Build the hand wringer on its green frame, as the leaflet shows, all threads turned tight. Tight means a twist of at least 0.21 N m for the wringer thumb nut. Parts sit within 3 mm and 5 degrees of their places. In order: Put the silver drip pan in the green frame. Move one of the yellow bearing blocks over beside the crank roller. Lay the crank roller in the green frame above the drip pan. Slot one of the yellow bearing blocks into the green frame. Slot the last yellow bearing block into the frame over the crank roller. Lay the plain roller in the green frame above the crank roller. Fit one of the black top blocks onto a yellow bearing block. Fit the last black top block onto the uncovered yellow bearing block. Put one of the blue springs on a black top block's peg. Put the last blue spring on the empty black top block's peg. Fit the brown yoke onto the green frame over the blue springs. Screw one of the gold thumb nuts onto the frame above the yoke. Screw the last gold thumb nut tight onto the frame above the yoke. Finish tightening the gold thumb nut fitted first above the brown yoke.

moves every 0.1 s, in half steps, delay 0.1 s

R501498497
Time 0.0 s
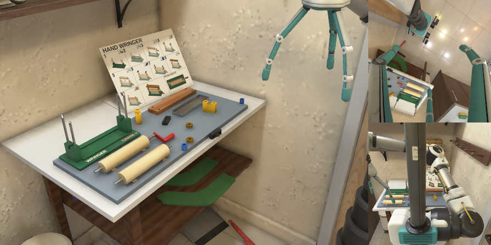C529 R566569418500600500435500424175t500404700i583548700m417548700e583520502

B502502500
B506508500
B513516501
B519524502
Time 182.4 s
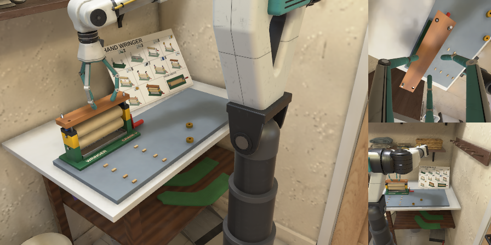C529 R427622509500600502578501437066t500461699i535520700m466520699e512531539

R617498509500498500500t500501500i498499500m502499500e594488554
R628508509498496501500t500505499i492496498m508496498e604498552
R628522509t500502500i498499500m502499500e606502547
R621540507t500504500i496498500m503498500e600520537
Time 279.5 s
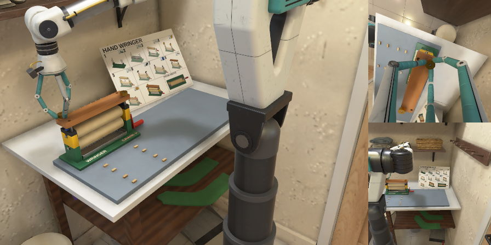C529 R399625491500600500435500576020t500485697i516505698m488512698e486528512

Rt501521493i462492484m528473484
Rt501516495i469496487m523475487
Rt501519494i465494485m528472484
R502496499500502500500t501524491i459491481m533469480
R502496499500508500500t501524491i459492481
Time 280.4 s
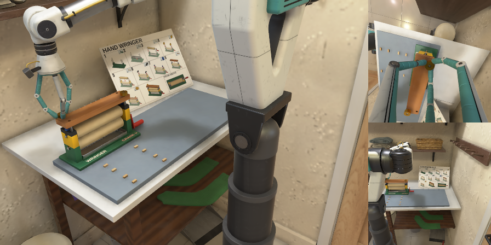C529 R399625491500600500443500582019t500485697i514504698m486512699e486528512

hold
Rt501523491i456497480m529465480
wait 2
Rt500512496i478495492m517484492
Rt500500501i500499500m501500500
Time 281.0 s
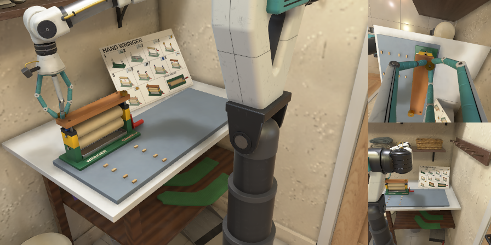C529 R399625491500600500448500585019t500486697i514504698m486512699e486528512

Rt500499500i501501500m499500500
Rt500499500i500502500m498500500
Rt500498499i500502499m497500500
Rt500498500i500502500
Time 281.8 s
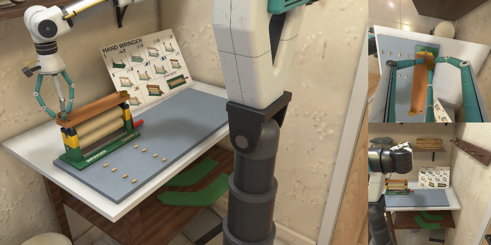C529 R399625491500600500449500586035t500477698i522511699m480514699e486528512

Rt500499500m499500500
Rt500499500
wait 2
R500498496500460500500
R500498496500420500500e499502496
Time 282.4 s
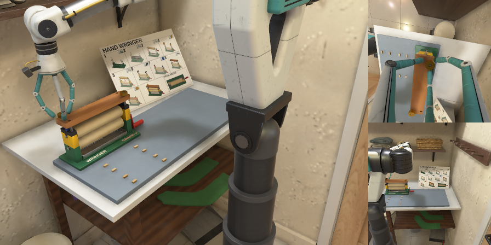C529 R399625491500600500448500585040t500474699i523513699m478514699e486528512

R501498497500392500500
R499498498500382500500
R499498498500378500500
R501498497500376500500e502508499
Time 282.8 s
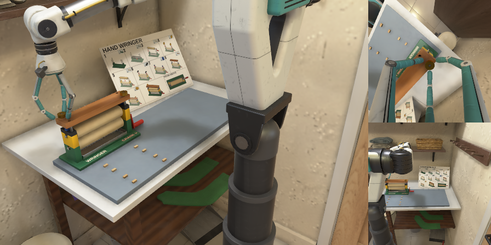C529 R399625491500600500413500549040t500474699i523513699m478514699e486529512

R501498497500376500500
R501498497500382500500
R501498497500416500500
R501498497500454500500
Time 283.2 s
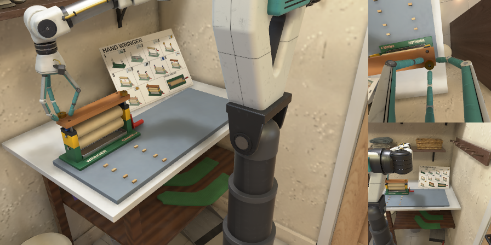C529 R399625491500600500404500473040t500474699i523513699m478514699e486530512

Re499496496
hold
R500498496
hold
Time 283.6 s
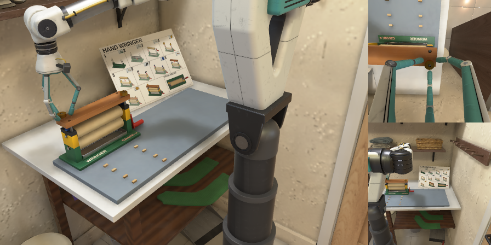C529 R399625491500600499408500461040t500474699i523513699m478514699e487530512

hold
R504484499
R507470502
R515464511501498502500
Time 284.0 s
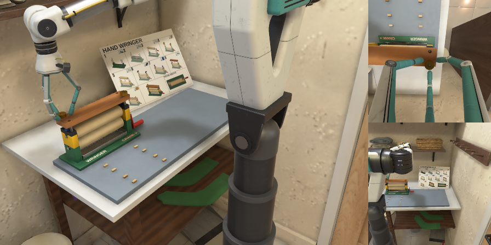C529 R399624491500600499408500461040t500474699i523513699m478514699e486529512

R528466522500496500500
R545478538500494500500
R563486553500492500500
R580494568500490500500e567484579
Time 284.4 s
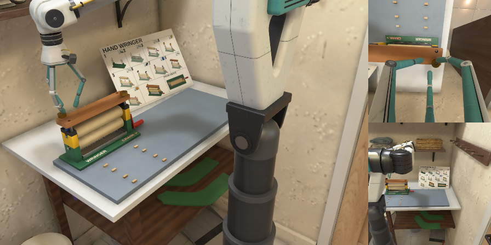C529 R403620494500600500409500459040t500474699i523513699m478514699e490526518

R591494581500490500500e579480583
R597496585500490500500e585482581
R599496586499490498500e594486577
R599496586499488498500e594492571
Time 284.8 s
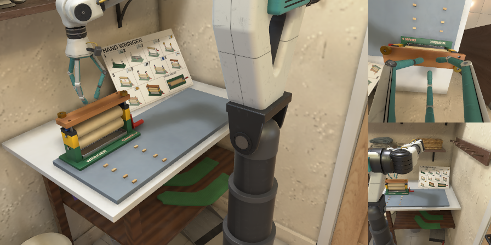C529 R417619508499600500411499454040t500474699i523513699m478514699e504523532

R599496584501488497500e595492562
R592496578502488499500e594494556
R582500569500490500500e586496546
R561498552
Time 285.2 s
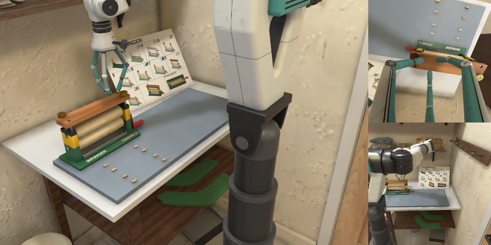C529 R435619524500600500415500448040t500474699i523513699m478514699e520521544

R541502534499496498500
R523502515
R510502505
R504500500
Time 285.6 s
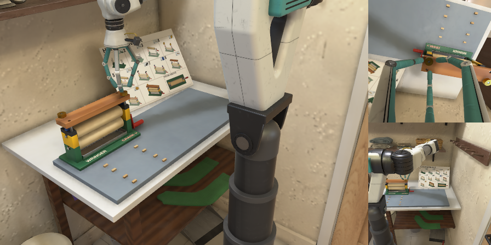C529 R442619530500600499416499446040t500474699i523513699m478514699e529520548

hold
hold
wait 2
R500508496502500499500
R500520496
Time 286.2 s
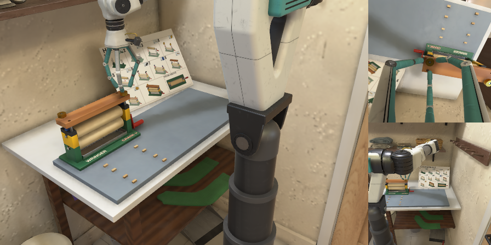C529 R443619530500600499416500446040t500474699i523513699m478514699e529521548

R500528496503500501500
R501528497
R501518497
R501510497
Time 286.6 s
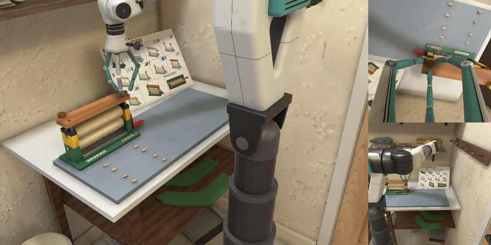C529 R443623530500600500416500446040t500474699i523513699m478514699e528523548

hold
hold
hold
Rt500505500i496498500m504497500
Rt500510500i491495500m509494500
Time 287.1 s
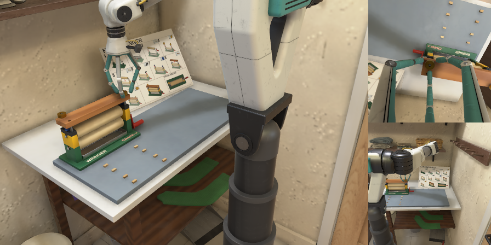C529 R443625530500600500416500446040t500474699i523513699m478514699e528524548

Rt500501500i499500500m501499500
Rt500506498i491495498m509494497
Rt500515495i481489493m519489492
Rt500524492i471483488m529483488
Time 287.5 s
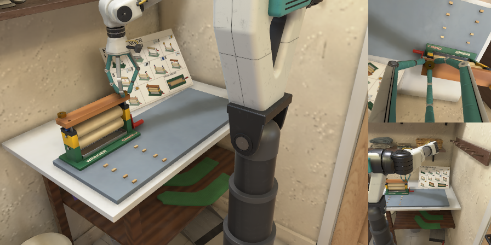C529 R443625530500600501416500446027t500480699i517510699m483510699e528524548

Rt500519494i476486490m525486490
Rt500515495i480488492m521489492
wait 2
R500496496500532500500m521490492
R500496496500564500500e500500500
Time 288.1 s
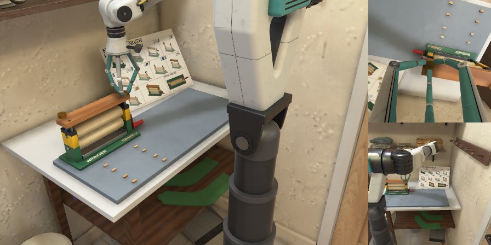C529 R443625530500600501416500446021t500484698i515509698m486508698e528524548

R500496496500588500500
R502496495500596500500t500517494i474489490m521485490
R502496493500600500500t500520493i469490488m521481489e501502502
R500496496500596500500t500514496i476497492m515481492
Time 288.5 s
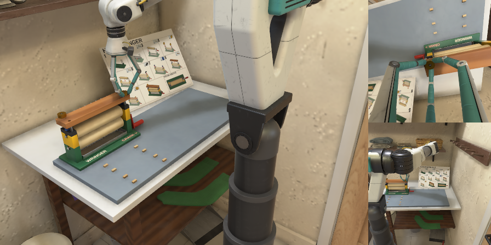C529 R443625530500600500401500484021t500484698i517504698m489512698e528524548

R499496498501568502500t500515495i474499491m515477491
R499496498501538502500t500517494i470501490m516472489
Rt500520493i467502489m518469488
Rt500521492i465502487m519467486
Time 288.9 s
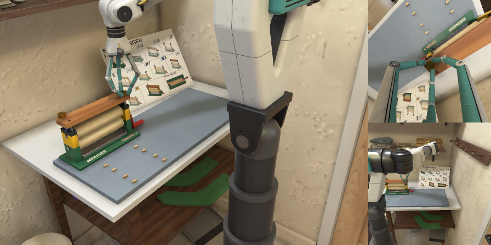C529 R443625530500600501404500527020t500485698i516501698m491515698e529524548

Ri464503487m518466486
Ri464504487m517465486
Rt500511497i483498495m512485494
Rt500500501i500499500m501501500
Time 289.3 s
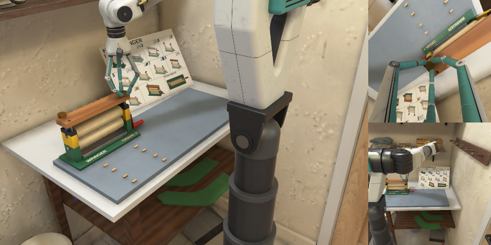C529 R443625530500600501404500528020t500485698i516501698m490514698e529524548

Rt500499500i501500500m500501500
Rt500499500i501502500m498501500
Rt500499499i500502500m498500500
Rt500498500i501502500m497501500
Rt500493500i504508500m492501500
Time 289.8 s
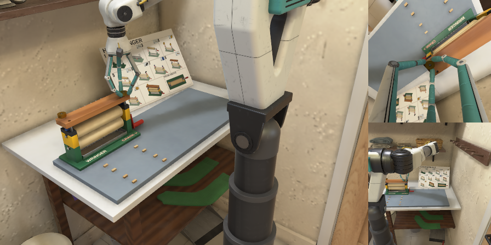C529 R443625530500600501404499529026t500482698i520501698m489516698e529524548

Rt500492501i505511501m491499501
Rt500495501i503509501m492498501
Ri500504501m496498501
R500498496500492500500m498498500
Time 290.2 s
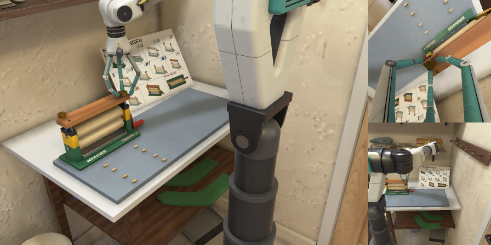C529 R443625530500600501404499529040t500474699i524512699m479515699e529524548

R500498496500476500500
R501498497500448500500t500505500i495498500m504496500e498498501
R501498497500414500500t500510500i491495500m509494500
R501498497502412499500t500504499i494497498m505497498
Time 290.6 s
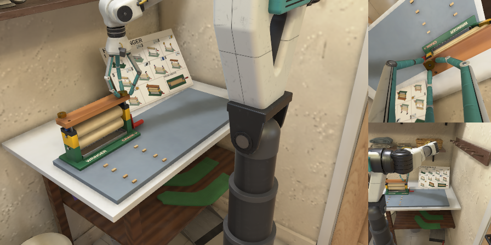C529 R443625530500600500401499511033t500477699i520512700m480511699e529524548

R501498497502440499500t500513496i482490494m517490494
R501498497500480500500t500523491i470482486m529484487
R499496498500514500500t500529489i462478481m537480482
R499496498500536500500t500521493i472483488m528485488e498498501
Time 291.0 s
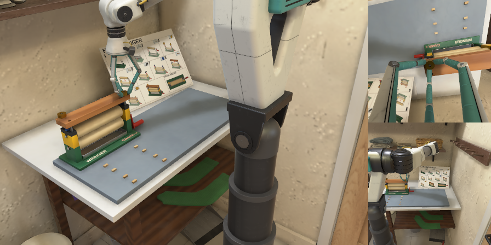C529 R443625530500600500402500480021t500484698i514509698m485508698e529524548

R499496498500548500500t500519493i473485488m528485488
R499496498500542500500t500517494i474487489m525485489
R500496496500526500500t500518494i472489489
Rt500519493i469490487m524482488
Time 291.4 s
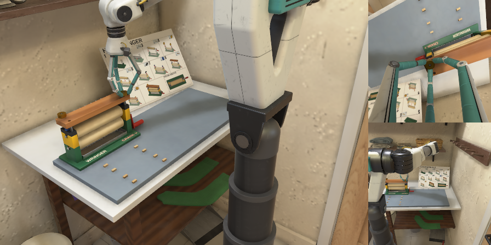C529 R443625530500600500400500501020t500484698i517506698m487510698e529524548

Rt500522492i464489485m527479486
Rt500525490i461487482m531476483
Rt500526490i459487481m532474482
R501496497500504500500
R501496497500512500500i458488481
R499496498500522500500
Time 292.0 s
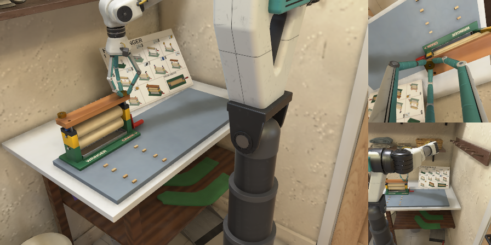C529 R443625530500600500400500506020t500484697i516505698m487510698e529524548

R499496498500530500500i458489481m532473482
R499496498502534499500i457490481m531472482
R499496498502536499500i456492481m530470482
R499496498500534500500e498498501
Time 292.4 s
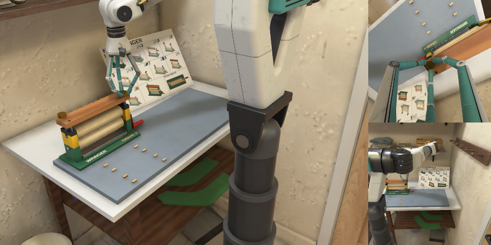C529 R443625530500600500402500520020t500485697i517504698m488511698e529524548

R499496498500524500500i455495480m529468481
hold
Ri455496481m529467481
Ri455497480m528466481
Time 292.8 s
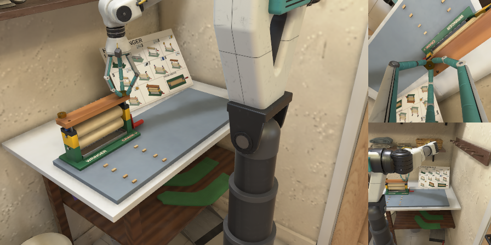C529 R443625530500600500406500534020t500485697i516504698m488512698e528524548

hold
Rt501525490i455498480m528466481
R502496499501508502500
R502496499501516502500t501525490i455498480m528466480
